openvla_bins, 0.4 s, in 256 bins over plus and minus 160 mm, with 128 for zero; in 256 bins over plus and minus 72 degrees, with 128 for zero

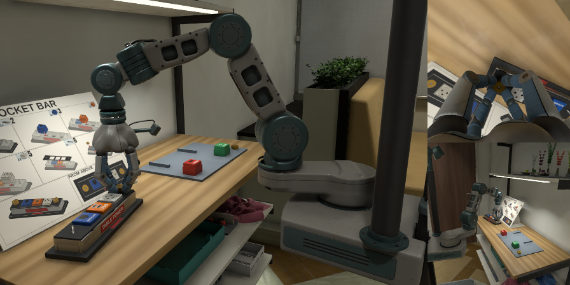R -234 105 889, 2 96 26, -54 23 -81, 20, tips 0 -19 156, 20 0 156, 0 20 157, -19 0 156. Base. Camera 392, -2 -96 -26

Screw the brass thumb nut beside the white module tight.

128 128 128 130 211 151 8 128 128 128 127 128 128 128 128 127 129 128 128 128 128 128
